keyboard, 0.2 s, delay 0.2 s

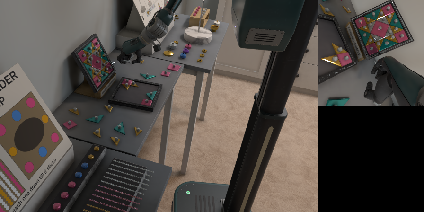R -79 782 1363, -11 97 22, -96 -5 -26, 13, tips 17 27 106, 18 67 108, 6 44 74, -10 40 66, -22 39 59. Base. Camera 1640, 5 60 80, 100 -8 0

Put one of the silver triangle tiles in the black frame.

> a37 f6 w29 i3 q12 j2
